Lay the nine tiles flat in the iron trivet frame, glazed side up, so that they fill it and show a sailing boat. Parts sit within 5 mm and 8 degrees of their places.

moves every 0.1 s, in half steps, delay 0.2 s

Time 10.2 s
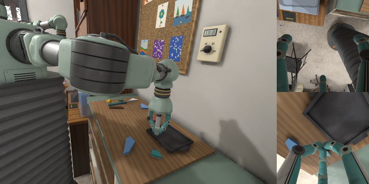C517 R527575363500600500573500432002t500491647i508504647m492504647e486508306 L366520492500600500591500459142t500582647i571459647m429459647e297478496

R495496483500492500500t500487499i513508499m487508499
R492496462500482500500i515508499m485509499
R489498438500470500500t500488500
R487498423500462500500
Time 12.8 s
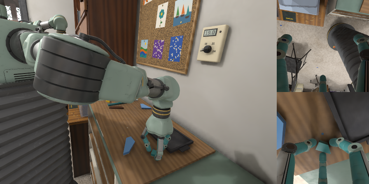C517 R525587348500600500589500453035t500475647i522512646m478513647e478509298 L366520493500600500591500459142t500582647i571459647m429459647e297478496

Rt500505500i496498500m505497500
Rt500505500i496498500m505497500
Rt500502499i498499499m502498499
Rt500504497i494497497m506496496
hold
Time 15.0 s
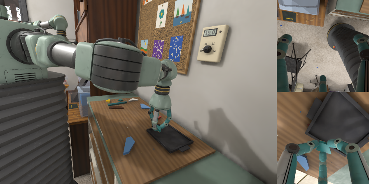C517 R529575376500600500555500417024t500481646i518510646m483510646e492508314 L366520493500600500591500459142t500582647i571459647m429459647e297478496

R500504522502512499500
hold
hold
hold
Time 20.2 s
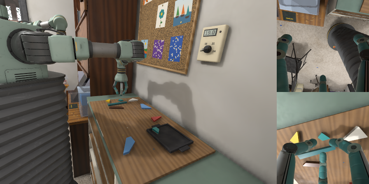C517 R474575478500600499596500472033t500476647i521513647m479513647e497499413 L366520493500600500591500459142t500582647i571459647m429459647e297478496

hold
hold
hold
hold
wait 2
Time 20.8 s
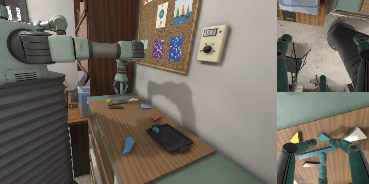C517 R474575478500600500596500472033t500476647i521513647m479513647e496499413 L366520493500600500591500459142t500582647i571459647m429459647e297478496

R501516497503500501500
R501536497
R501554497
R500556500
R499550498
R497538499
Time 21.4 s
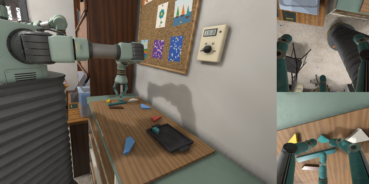C517 R474579478500600500596500472033t500476647i521513647m479513647e497502413 L366520493500600500591500459142t500582647i571459647m429459647e297478496

R499524496
hold
R499502498
hold
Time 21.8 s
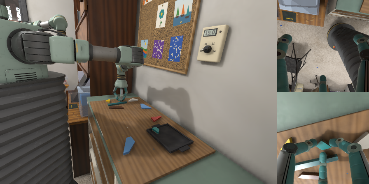C517 R474586478500600500596501472033t500476647i521513647m479513647e496506413 L366520493500600500591500459142t500582647i571459647m429459647e297478496

hold
Rt500505500i495497500m505497500
hold
Rt500505500m505497500
Rt500506500i495497500m505497500
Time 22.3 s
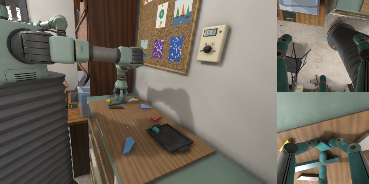C517 R474587478500600501596501472026t500479647i518511647m482511647e496507413 L366520493500600500591500459142t500582647i571459647m429459647e297478496

Ri495497500m503498500
Rt500502499i498498499m503498498
Rt500505497i494496496m507495496
hold
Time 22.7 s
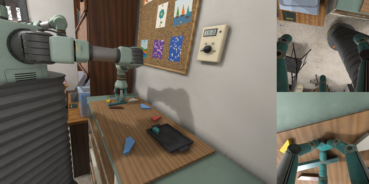C517 R474587478500600501596501472022t500482648i516510648m483510648e496507413 L366520493500600500591500459142t500582647i571459647m429459647e297478496

R499490498i494497497
R499474498499500498500
R502456493499504498500
R508442482499514498500
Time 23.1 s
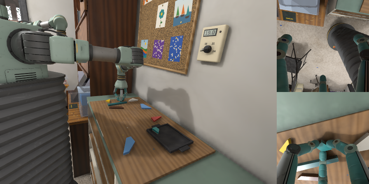C517 R474586478500600501596501472021t500482647i515509646m484509647e496507413 L366520493500600500591500459142t500582647i571459647m429459647e297478496

R518440463500530500500
R533446442500550500500
R546458420500570500500
R558470402500586500500
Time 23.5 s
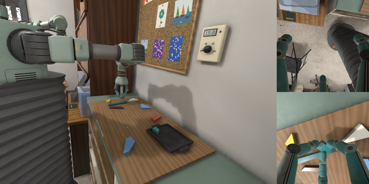C517 R476579475500600500593500464021t500482647i515509646m484509647e498502411 L366520493500600500591500459142t500582647i571459647m429459647e297478496

R564482389500598500500
R568490383501604502500
R569496381500606500500e531506376
R569498381500606500500
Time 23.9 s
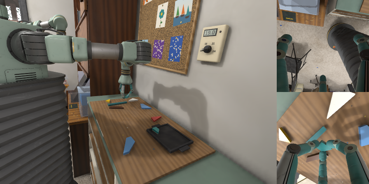C517 R485574461501600501569500427021t500482647i515509646m484509647e504501397 L366520493500600500591500459142t500582647i571459647m429459647e297478496

R567498381500606500500
R567498381500606500500
R567498381498606501500
R567498381498606501500
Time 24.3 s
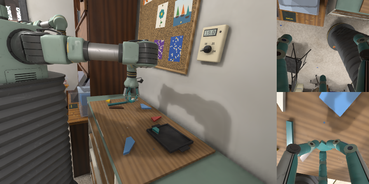C517 R497574441500600501512501401021t500482647i515509646m484509647e509502371 L366520493500600500591500459142t500582647i571459647m429459647e297478496

R569498381500606500500
R567496381500606500500
R567496381500606500500
R567496381500606500500
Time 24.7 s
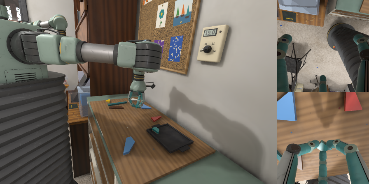C517 R507574425500600501463501407020t500482647i515509646m484509647e508504357 L366520493500600500591500459142t500582647i571459647m429459647e297478496

R568496383500606500500
R568496383500606500500
R568498383500606500500
R567498381500606500500
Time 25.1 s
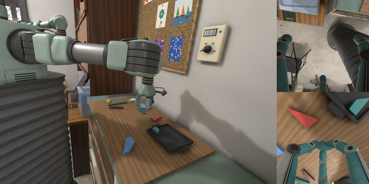C517 R517574407500600501419500442020t500482647i515509646m484509647e505504339 L366520492500600500591500459142t500582647i571459647m429459647e297478496

R569496381500606500500e466506430 Le503500501
R569496381498606501500e467510438
R567498381498604501500
R568500383500604500500
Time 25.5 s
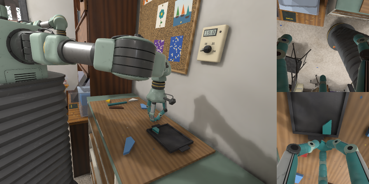C517 R528574388500600501400500494020t500482647i515509646m484509647e499504326 L366520492500600500591500459142t500582647i571459647m429459647e297478496

R563504387500600500500
R560506395499594498500
R549512410499580498500
R539516429499564498500
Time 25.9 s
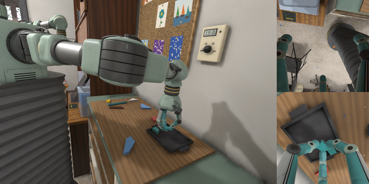C517 R539575371500600501412499548020t500482647i515509646m484509647e494506318 L366520492500600500591500459142t500582647i571459647m429459647e297478496

R526514451500544500500
R515508473i496498498m507497497
hold
hold
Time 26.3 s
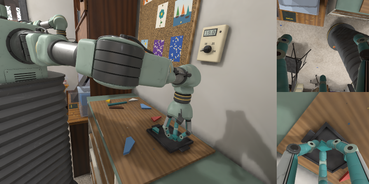C517 R546577360500600501433500574020t500482647i515509646m484509647e492506314 L366520492500600500591500459142t500582647i571459647m429459647e297478496

R497496499499500498500
hold
hold
hold
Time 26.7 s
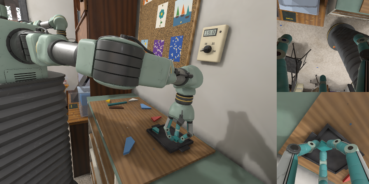C517 R546578359500600500435500576021t500482646i516509646m484510647e492507314 L366520493500600500591500459142t500582647i571459647m429459647e297478496

R497504497500498500500t500503498m506496497e505510507
R497512497498496501500t500503499i496498499m505496498
R496518495i497499499
R497520497t500503499
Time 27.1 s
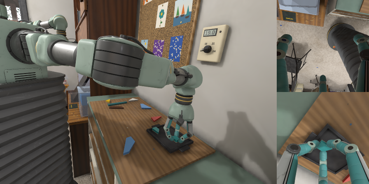C517 R546578359500600500435500576021t500482646i516509646m484510647e492507314 L366520493500600500591500459142t500582647i571459647m429459647e297478496

R497518499m505497498
R497516499t500502499
R499510498i498499499m504497498
hold
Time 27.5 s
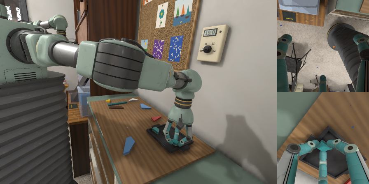C517 R546582359500600499434500575021t500482647i516510647m484510647e493508315 L366520493500600500591500459142t500582647i571459647m429459647e297478496

hold
hold
Rm503498498
Rt500501500i499500500m501499500
Rt500499500i501500500m499500500
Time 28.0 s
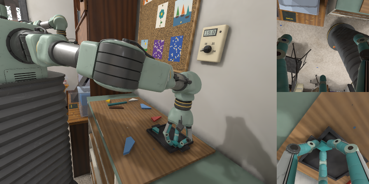C517 R546583359500600499434500575021t500482647i516510647m484510647e493508315 L366520493500600500591500459142t500582647i571459647m429459647e297478496

Rt500498500i502501500m498501500
Rt500496500i503502500m497501500
Ri503502500m497501500
Ri502501500
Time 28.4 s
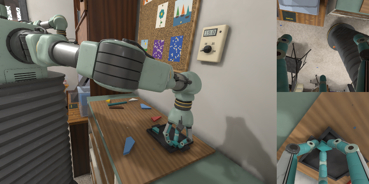C517 R546583359500600499434500575025t500480647i517510647m482511647e493508315 L366520493500600500591500459142t500582647i571459647m429459647e297478496

hold
Rm500500499
R497486499502500499500
R496474500
R487462511502496499500
R474456527500492500500
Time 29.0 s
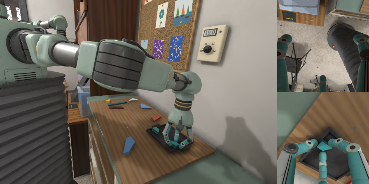C517 R546583359500600500434500575029t500477647i520512647m480511647e493508315 L366520493500600500591500459142t500582647i571459647m429459647e297478496

R455458554500486500500
R436464579500480500500
R417472606500472500500e516498524
R405482625500468500500
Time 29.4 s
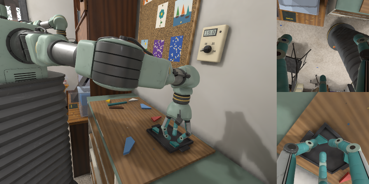C517 R544577362500600500431500573029t500477647i520512647m480511646e492507314 L366520492500600500591500459142t500582647i571459647m429459647e297478496

R394488636500464500500
R391492639500464500500
R389494640501462502500
R389496640501462502500
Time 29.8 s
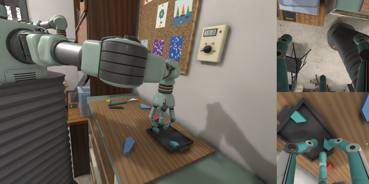C517 R531574379501600500421501561029t500477647i520512647m480511646e495506319 L366520493500600500591500459142t500582647i571459647m429459647e297478496

R389496640501462502500
R389496640500464500500
R389496640500464500500
R389496640502464499500e534486652 Le504500500
